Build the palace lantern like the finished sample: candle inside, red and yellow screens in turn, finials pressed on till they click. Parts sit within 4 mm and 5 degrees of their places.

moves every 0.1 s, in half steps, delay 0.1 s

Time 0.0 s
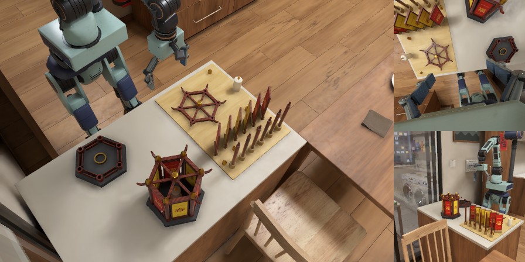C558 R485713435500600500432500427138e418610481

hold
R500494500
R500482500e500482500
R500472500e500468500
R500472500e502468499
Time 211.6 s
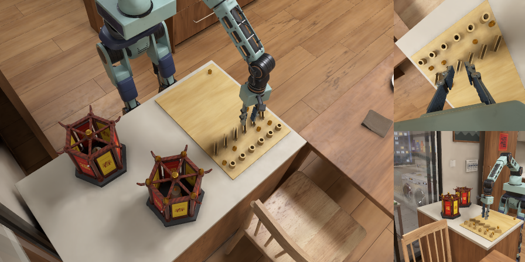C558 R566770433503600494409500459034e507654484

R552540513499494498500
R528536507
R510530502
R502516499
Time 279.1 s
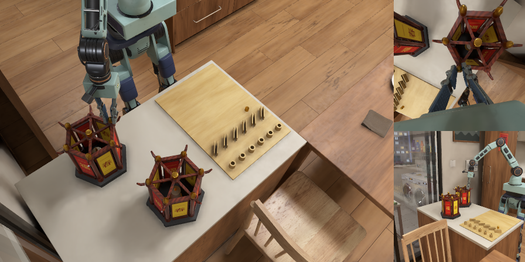C558 R437738407500599486400500505017e439617487

R500518500
R500512500
hold
hold
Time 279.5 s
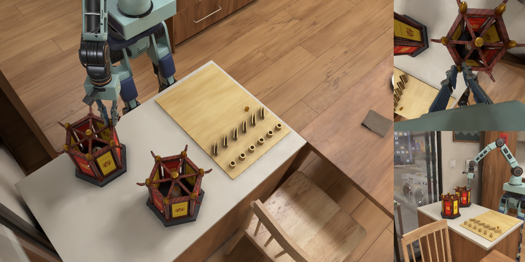C558 R437740407500599486400500505017e439618486

hold
R499512503
R499520503
R500526504
R500532504
R500530504
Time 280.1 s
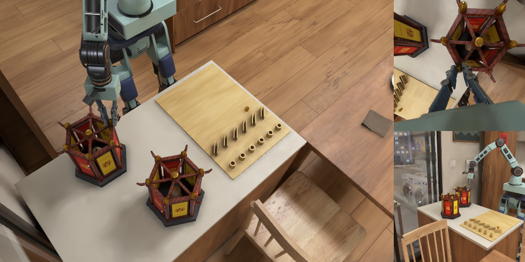C558 R437741407500599484400500505017e439618486

R500524504
R500516504
R499504503
R501496502
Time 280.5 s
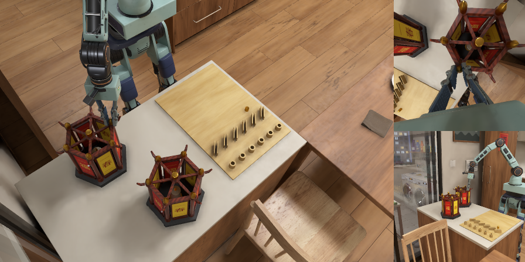C558 R437741407500599485400500505016e439618486

R500488500
R501486497
R499492498
R500498500
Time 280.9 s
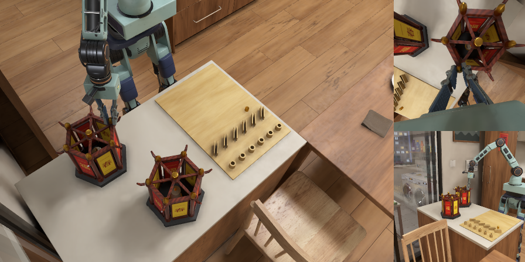C558 R437739407500599486400500505016e439617487

hold
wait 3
R500494500
R500490500
R500498500
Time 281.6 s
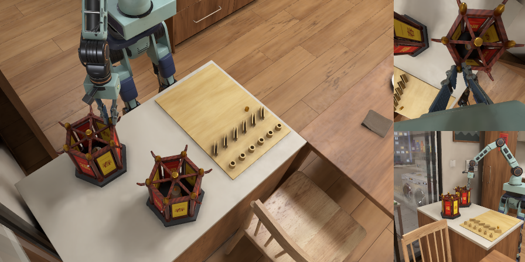C558 R437739407500599486400500505016e439617487

R500510500
R500516500
R500514500500500500510
R500508500500500500508
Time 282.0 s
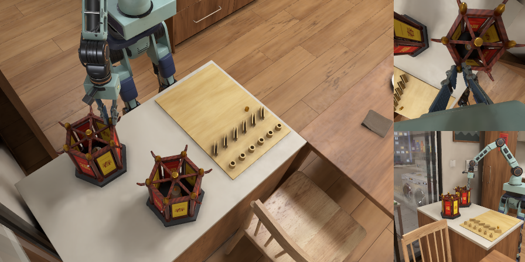C558 R437740407500599486400500505016e439617486

hold
hold
R500498500
R500488500
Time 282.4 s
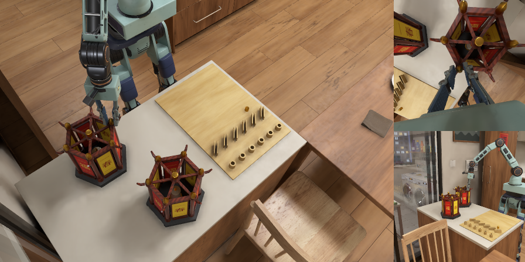C558 R437741407500599486400500505025e439618486

R499476503
R499468503
R499472503
R500484500
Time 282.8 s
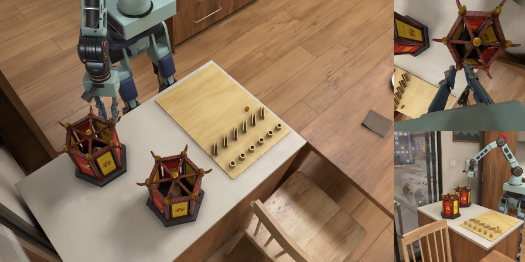C558 R437736408500599486400500505025e440616488

hold
hold
R500500500500500500476
hold
hold
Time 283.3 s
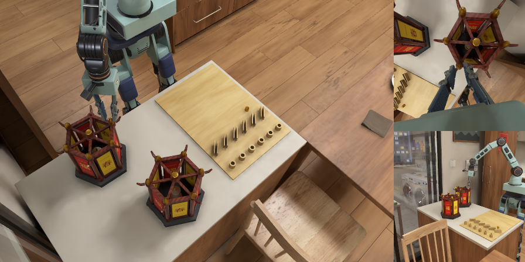C558 R437735408500599486400500505022e440615489

hold
R500504500
R501516502
R501526502
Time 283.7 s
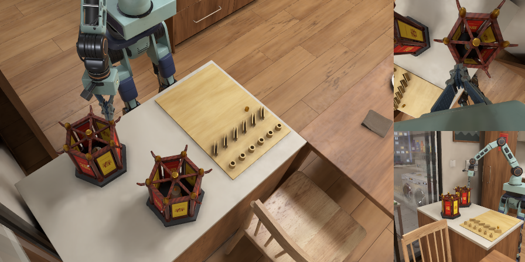C558 R437735408500599486400500505000e440616489

R501534506
R501544506
R501544506
hold
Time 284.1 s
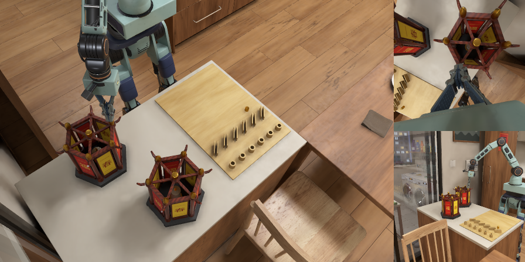C558 R437736407500599483400500505000e440616489

R501530506
R500518504
R498506501
R500496500504500500518
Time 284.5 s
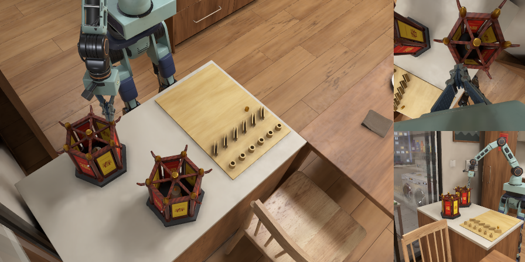C558 R437736408500599484400500505000e440616489

R500494500
R500494500500500500500
hold
hold
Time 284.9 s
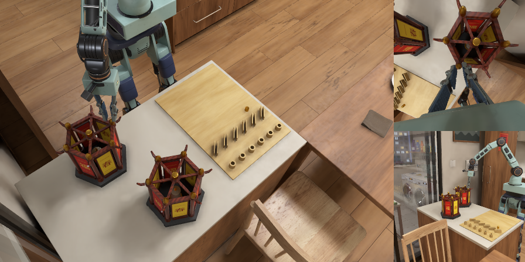C558 R437735408500599486400500505024e440616489

hold
R500502500
R500512500
R501524497
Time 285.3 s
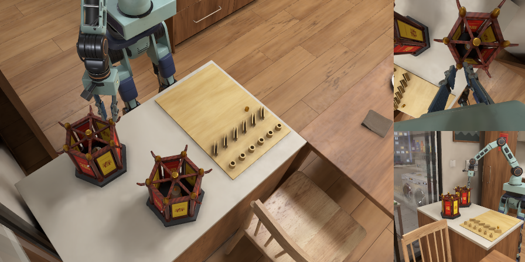C558 R437735408500599486400500505024e440616489

R501528497
R499524498
R499514498
hold
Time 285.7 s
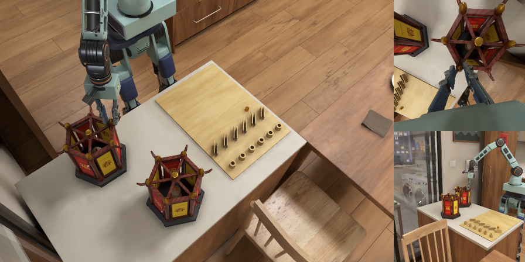C558 R437740407500599486400500505024e440617486

R500500500
R501500502500500500485
hold
hold
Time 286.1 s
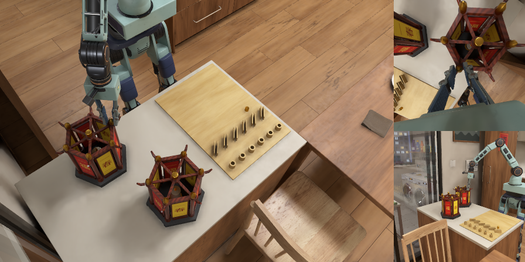C558 R437741407500599486400500505024e440618486

hold
hold
hold
hold
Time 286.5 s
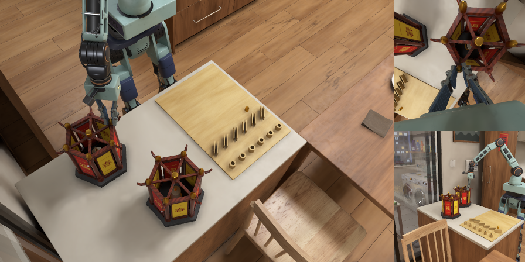C558 R437741407500599486400500505017e440618486

R500494500
R500490500
R499490498
hold
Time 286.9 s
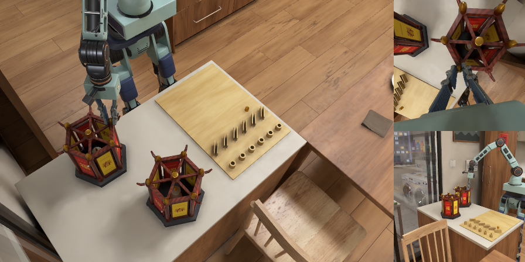C558 R437739407500599486400500505016e440617486

R500498500
hold
hold
R500498500
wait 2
R500504500
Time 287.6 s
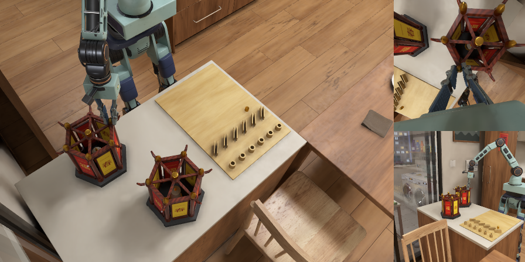C558 R437739407500599486400501505016e440617487

R500508500498500501511
hold
R500502500500500500500
hold
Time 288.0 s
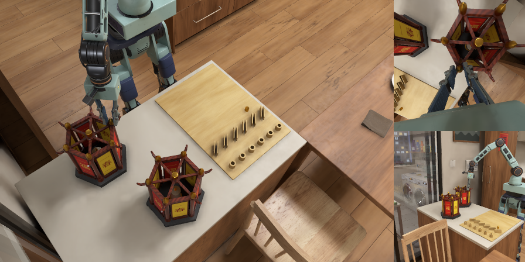C558 R437740407500599486400500505028e440618486

hold
hold
R500484500
R501468502
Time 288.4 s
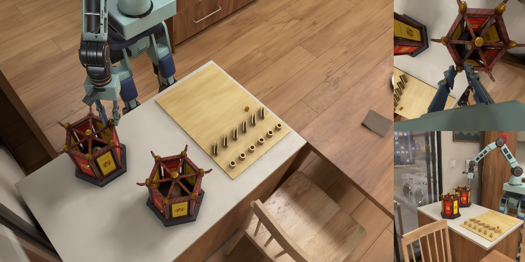C558 R437740407500599486400500505028e440618486

R506456504
R517456508
R543470515
R570488527503500501500
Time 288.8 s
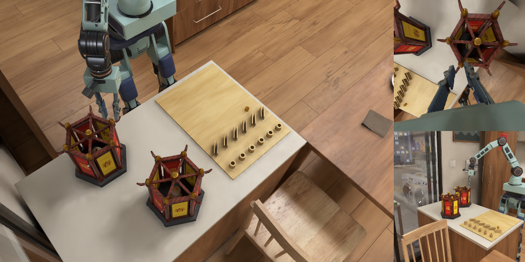C558 R439731408500599486400500505028e441614491

R589500535504500500500
R600504539
R601512541504500498500
R601520541
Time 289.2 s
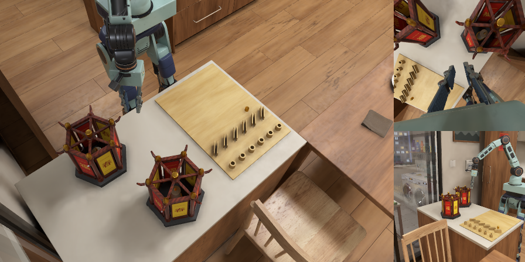C558 R459731416500599488400500505028e448612495

R597528538504500500500
R598534540e533508491
R597538538
R596540539504500498503
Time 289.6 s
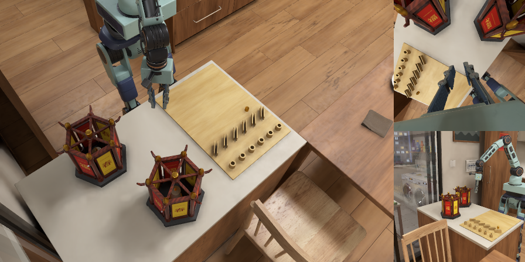C558 R481738425499600490400500505028e456612495

R596540539
R595538537504500498500
R595538537
R595540537502500499500
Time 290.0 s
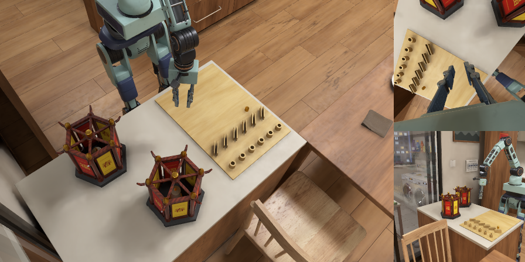C558 R501746433500600493400500505031e466616493

R596540539504500498500
R596538539504500498500
R596540539
R596540539502498499503
